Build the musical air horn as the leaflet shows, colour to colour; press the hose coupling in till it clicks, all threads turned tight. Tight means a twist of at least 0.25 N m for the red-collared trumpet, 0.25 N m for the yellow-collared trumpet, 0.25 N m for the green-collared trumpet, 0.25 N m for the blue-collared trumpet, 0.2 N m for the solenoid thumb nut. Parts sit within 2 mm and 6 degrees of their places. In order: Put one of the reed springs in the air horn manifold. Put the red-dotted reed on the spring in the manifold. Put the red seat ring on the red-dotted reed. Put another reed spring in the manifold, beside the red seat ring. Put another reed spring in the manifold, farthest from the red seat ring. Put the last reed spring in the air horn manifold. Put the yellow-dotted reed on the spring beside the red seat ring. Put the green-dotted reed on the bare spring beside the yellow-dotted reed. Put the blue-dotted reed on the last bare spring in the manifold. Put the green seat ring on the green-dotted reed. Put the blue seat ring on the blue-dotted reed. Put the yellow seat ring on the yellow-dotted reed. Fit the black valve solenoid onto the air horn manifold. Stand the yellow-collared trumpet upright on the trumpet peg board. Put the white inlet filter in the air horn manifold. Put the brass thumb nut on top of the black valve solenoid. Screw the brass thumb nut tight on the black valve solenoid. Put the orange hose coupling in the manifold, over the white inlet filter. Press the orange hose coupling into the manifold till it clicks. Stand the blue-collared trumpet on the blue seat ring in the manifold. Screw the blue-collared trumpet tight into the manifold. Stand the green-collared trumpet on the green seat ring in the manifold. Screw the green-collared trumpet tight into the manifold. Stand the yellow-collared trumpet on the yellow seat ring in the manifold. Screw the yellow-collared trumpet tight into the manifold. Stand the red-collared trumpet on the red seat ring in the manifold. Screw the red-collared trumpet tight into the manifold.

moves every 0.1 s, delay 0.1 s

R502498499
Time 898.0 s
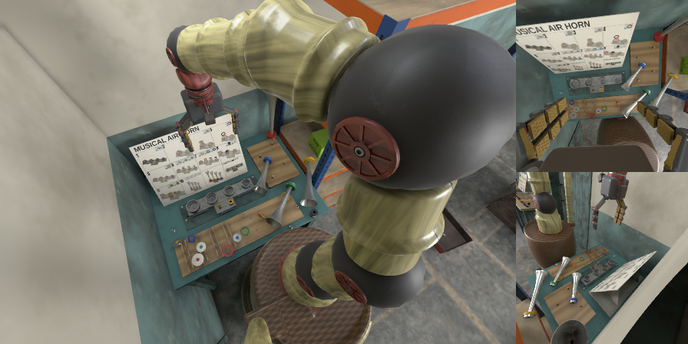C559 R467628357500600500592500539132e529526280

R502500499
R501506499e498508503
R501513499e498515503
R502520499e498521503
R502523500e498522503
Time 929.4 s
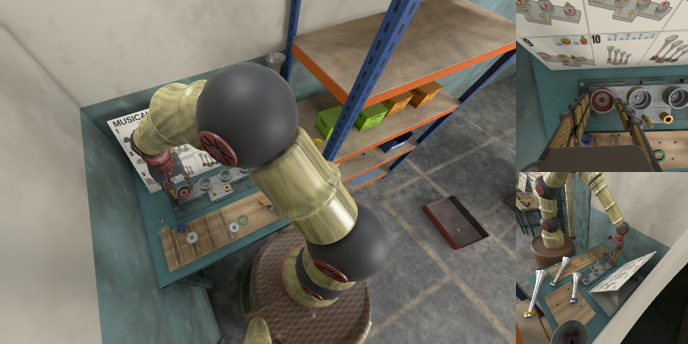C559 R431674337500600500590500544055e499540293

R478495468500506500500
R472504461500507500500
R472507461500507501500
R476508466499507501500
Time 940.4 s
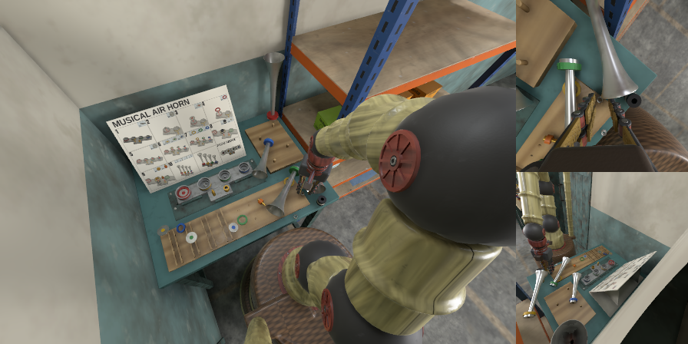C559 R546679340500600500592500460027e540531272

R497513500
R499510500
R500506499
hold
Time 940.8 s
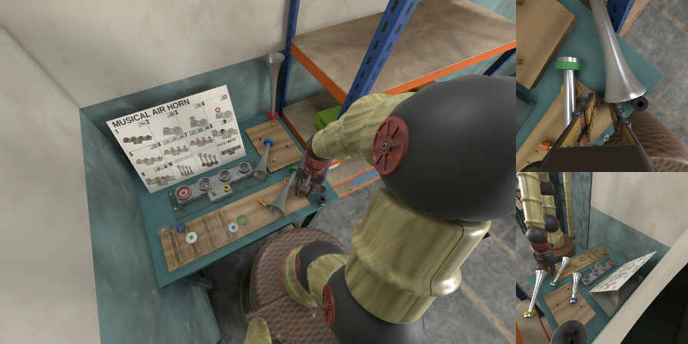C559 R544684340500600500592500460027e540532277

hold
hold
R500498499500500500483
hold
hold
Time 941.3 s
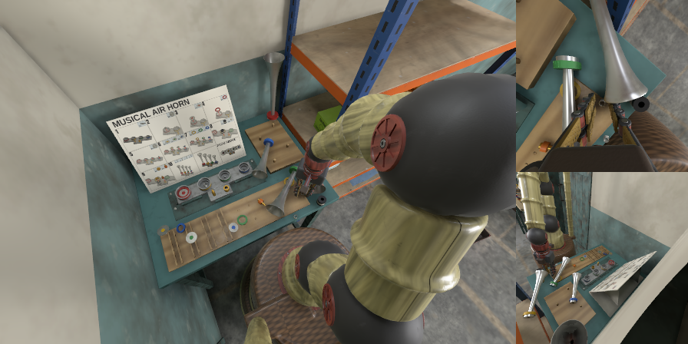C559 R544685340500600500592500460027e540532277

R501499499
hold
hold
hold
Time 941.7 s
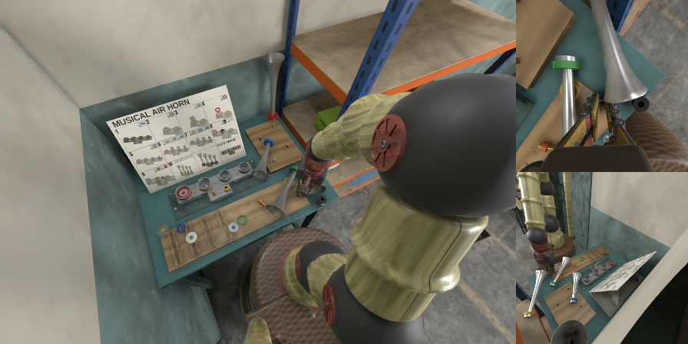C559 R544685340500600500592500460012e540532277

hold
R500494500
R500485500
R500475500
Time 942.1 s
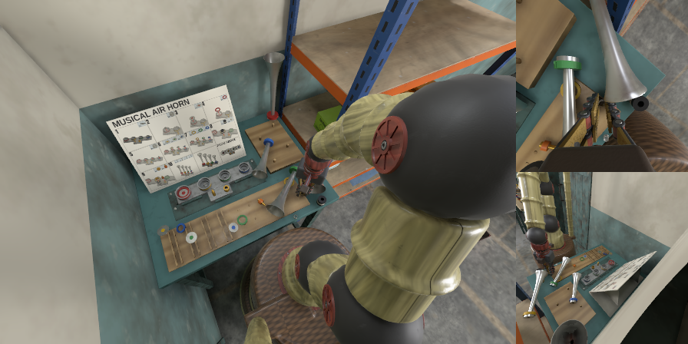C559 R544683340500600500592500460012e540532277

R500469499
R498468500500499500500
R494468503500498500500
R482474507499495500500
